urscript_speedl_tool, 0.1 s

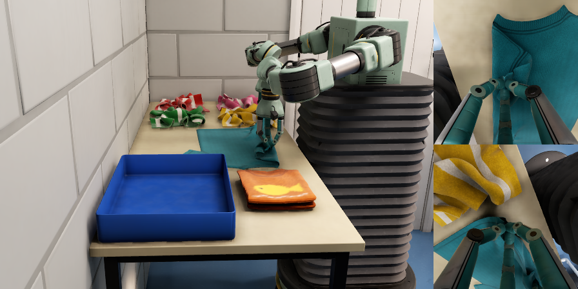R 200 434 1702, 0 100 0, 55 0 -84, 0, tips 0 -8 147, 8 3 147, 1 7 143. L 176 457 1410, 0 100 0, -85 0 -53, 1, tips 0 7 148, 7 -5 148, -7 -6 148. Base. Camera 506, 0 31 95, 100 -1 0

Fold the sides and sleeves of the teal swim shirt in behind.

speedl(in_tool([0.000, 0.000, 0.000, 0.00, 0.00, 0.00]), a=5) # right
rq_move(171) # right
set_thumb([0.000, 0.000, 0.000]) # right
set_index([0.000, 0.000, 0.000]) # right
set_middle([0.000, 0.000, 0.000]) # right
speedl(in_tool([0.000, 0.000, 0.000, 0.00, 0.00, 0.00]), a=5) # left
rq_move(159) # left
set_thumb([0.000, 0.000, 0.000]) # left
set_index([0.000, 0.000, 0.000]) # left
set_middle([0.000, 0.000, 0.000]) # left
set_base([0.000, 0.000, 0.00])
